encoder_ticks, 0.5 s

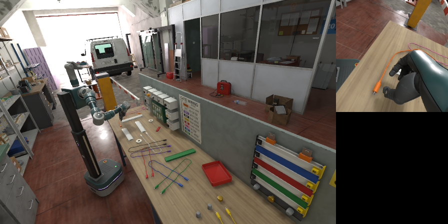R joints -44 49 39 116 -80 88 121, 231 -335 952, -25 16 -95, 48 88 2, 14, tips 15 26 124, 15 67 125, 7 44 74, -10 41 66, -21 39 60. Torso joints 800. Base. Camera -813 -1711 1763, 74 51 -44, 52 -85 -11
1548,2607,2487,3364,1141,3044,3430,14,15,26,124,15,67,125,7,44,74,-10,41,66,-21,39,60,800,0,0,2048

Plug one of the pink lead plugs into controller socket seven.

1575,2649,2448,3372,1106,3029,3426,16,15,25,124,15,69,125,7,43,75,-10,41,66,-21,39,60,800,0,0,2048
